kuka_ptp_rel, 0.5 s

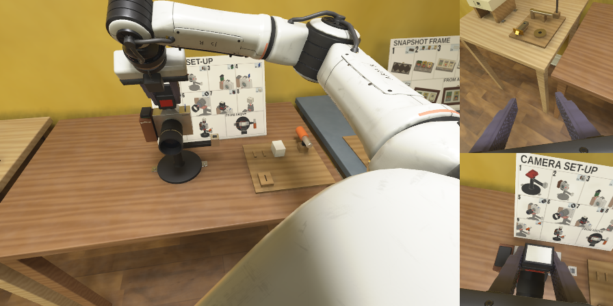R joints 94 42 -83 95 -121 97 84, 606 -293 266, 47 -33 -82, -58 -81 0, 43. L joints 41 65 -37 120 -132 75 44, 551 330 193, 67 0 -74, 0 -100 0, 69. Torso joints 363. Base. Head -44 44. Camera 129 -57 556, 52 -50 -69, -70 -72 0

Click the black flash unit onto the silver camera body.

R: PTP_REL {A1 -0.46, A2 -0.31, A3 -0.81, A4 -3.83, A5 -2.65, A6 -3.22, A7 -2.99}
R: GRIP(33.5)
L: PTP_REL {A1 0.30, A2 -0.55, A3 -0.24, A4 -0.44, A5 -0.19, A6 0.28, A7 -0.22}
